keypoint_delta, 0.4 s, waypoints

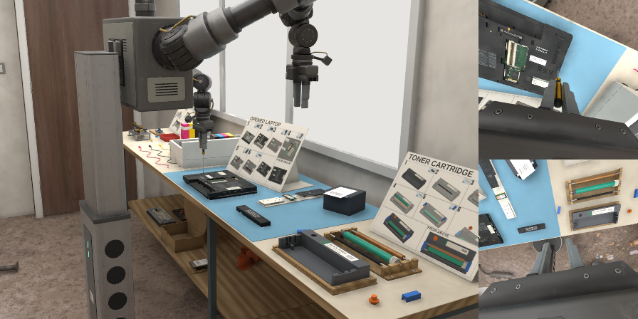R 195 216 1612, 0 100 0, 48 0 -88, 30. L -162 497 2269, 0 100 0, -55 0 84, 14. Base. Camera 1457, 0 24 97, 100 0 0

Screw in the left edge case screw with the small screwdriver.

R501500499 L502500501506501487491500510 B500500499
